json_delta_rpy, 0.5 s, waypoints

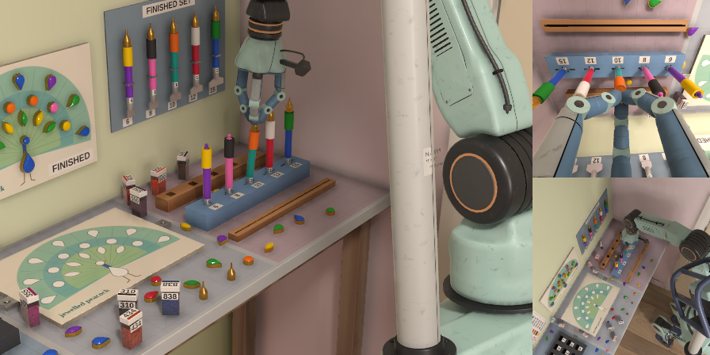R 502 30 169, 4 7 -100, 22 97 8, 0, tips 0 -7 146, 7 4 146, -6 4 146. Camera -739 886 733, 74 -53 -41, -57 -82 2

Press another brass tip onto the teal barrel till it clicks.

{"arm": {"position": {"x": 9.2, "y": 2.4, "z": -1.7}, "rotation": {"roll": -1.4, "pitch": 4.4, "yaw": -0.1}, "thumb": {"thumb_x": 0.0, "thumb_y": 3.4, "thumb_z": -1.5}, "index": {"index_x": -5.1, "index_y": -3.8, "index_z": -2.4}, "middle": {"middle_x": 6.2, "middle_y": -3.5, "middle_z": -3.2}}}
